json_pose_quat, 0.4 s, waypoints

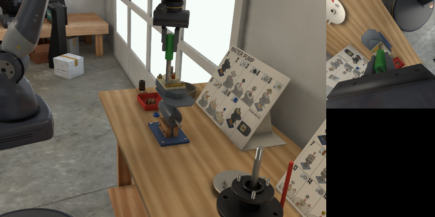R 531 -207 353, -1 0 -100, -80 60 1, 26. Base. Camera -101 -1210 700, 47 77 -43, 86 -51 4
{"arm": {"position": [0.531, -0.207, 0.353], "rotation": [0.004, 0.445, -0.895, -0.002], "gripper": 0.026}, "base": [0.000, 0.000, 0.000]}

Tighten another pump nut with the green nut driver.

{"arm": {"position": [0.532, -0.207, 0.354], "rotation": [0.002, 0.809, -0.588, -0.004], "gripper": 0.000}}
